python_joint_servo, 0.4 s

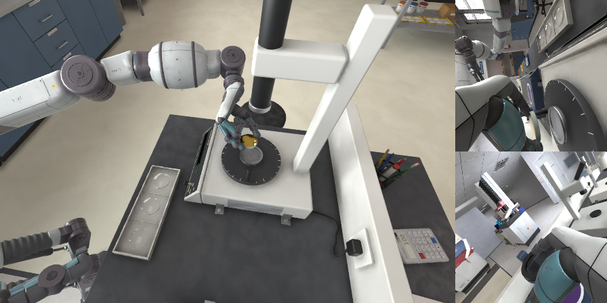R joints 99 116 -13 144 -115 103 -26, 420 -542 417, 91 -25 -34, -28 -96 -2, 119, tips 21 -14 152, 30 130 154, 6 130 155. L joints 140 -9 -123 25 -165 -91 -162, 867 -294 180, 14 -86 -49, 98 17 -1, 31, tips 20 -22 153, 22 -92 155, 8 -56 78. Torso joints 287. Camera 553 -608 701, 36 48 -80, 81 -59 1
right.servo_j([1.728, 2.017, -0.225, 2.510, -2.013, 1.804, -0.450])
right.gripper.move(0.119)
right.move_thumb(0.021, -0.014, 0.152)
right.move_index(0.030, 0.130, 0.154)
right.move_middle(0.006, 0.130, 0.155)
left.servo_j([2.446, -0.163, -2.140, 0.442, -2.880, -1.580, -2.827])
left.gripper.move(0.031)
left.move_thumb(0.020, -0.022, 0.153)
left.move_index(0.022, -0.092, 0.155)
left.move_middle(0.008, -0.056, 0.078)
torso.move(0.287)

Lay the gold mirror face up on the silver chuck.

right.servo_j([1.729, 2.017, -0.228, 2.509, -2.015, 1.803, -0.450])
left.servo_j([2.419, -0.195, -2.147, 0.394, -2.880, -1.588, -2.830])
left.gripper.move(0.016)
left.move_thumb(0.020, -0.032, 0.152)
left.move_index(0.022, -0.084, 0.153)
left.move_middle(0.009, -0.056, 0.078)
